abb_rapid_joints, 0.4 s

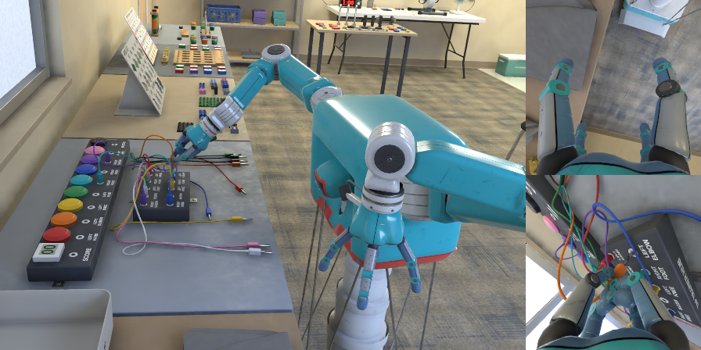R joints 71 97 -81 133 37 -53 -15, 484 -397 880, 72 -8 -69, 0 99 -13, 7, tips 0 -7 126, -12 0 96, 0 14 123, 18 0 75. L joints 94 129 -68 131 -59 100 -94, 234 458 1025, 0 0 -100, -50 -87 0, 126, tips 0 73 123, 73 0 123, 0 -73 123, -73 0 123. Torso joints 341. Base. Camera 577 1105 1506, -22 -89 -41, -98 21 6
T_ROB_R: MoveAbsJ [71.1,96.8,-81.0,132.7,37.4,-53.3,-15.1], vmax, fine, tool0;
T_ROB_R: g_MoveTo 7.5;
T_ROB_R: Set_thumb [0.0,-7.0,126.0];
T_ROB_R: Set_index [-11.6,0.0,95.9];
T_ROB_R: Set_middle [0.0,13.9,122.6];
T_ROB_R: Set_ring [17.6,0.0,75.5];
T_ROB_L: MoveAbsJ [94.3,129.2,-67.9,131.2,-58.7,99.8,-93.7], vmax, fine, tool0;
T_ROB_L: g_MoveTo 126.1;
T_ROB_L: Set_thumb [0.0,72.7,123.1];
T_ROB_L: Set_index [72.8,0.0,123.1];
T_ROB_L: Set_middle [0.0,-72.8,123.1];
T_ROB_L: Set_ring [-72.8,0.0,123.1];
Set_torso [341.2];
Set_base [0.0,0.0,0.0];

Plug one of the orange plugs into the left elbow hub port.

T_ROB_R: MoveAbsJ [69.7,95.6,-81.3,132.2,35.1,-53.2,-13.7], vmax, fine, tool0;
T_ROB_R: g_MoveTo 0.0;
T_ROB_R: Set_thumb [0.0,15.6,110.7];
T_ROB_R: Set_index [-17.9,0.0,84.0];
T_ROB_R: Set_middle [0.0,-9.2,108.2];
T_ROB_R: Set_ring [17.3,0.0,79.8];
Set_base [0.1,0.0,0.0];
